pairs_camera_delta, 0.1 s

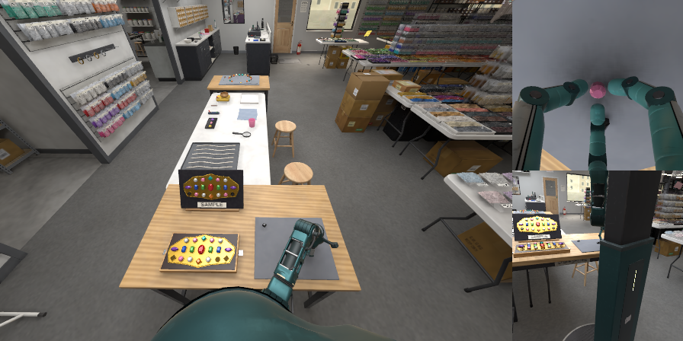R 233 350 794, 0 71 71, -86 36 -36, 28, tips 0 -22 153, 20 11 152, -19 11 153. Base. Head -19 45. Camera 833, 0 -71 -71

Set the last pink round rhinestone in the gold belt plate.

position x=+0 y=+6 z=+6 grip=-9 thumb thumb_x=+0 thumb_y=+2 thumb_z=-1 index index_x=-3 index_y=-1 index_z=-1 middle middle_x=+4 middle_y=-2 middle_z=-2 | base forward=+0 left=+0 turn_left=+0.0
